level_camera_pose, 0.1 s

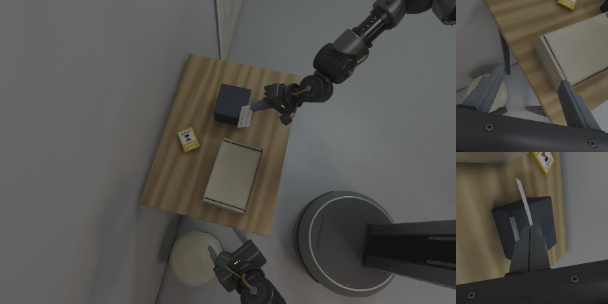R 68 812 391, -74 67 8, -66 -74 11, 0. L -27 757 -18, -40 75 53, 80 0 60, 70. Base. Camera 953, -2 96 28, 100 2 0
R517703348426567508434426511000 L493689245460575553580500560070 B500500500

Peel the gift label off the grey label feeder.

R513702335428569507432428515000
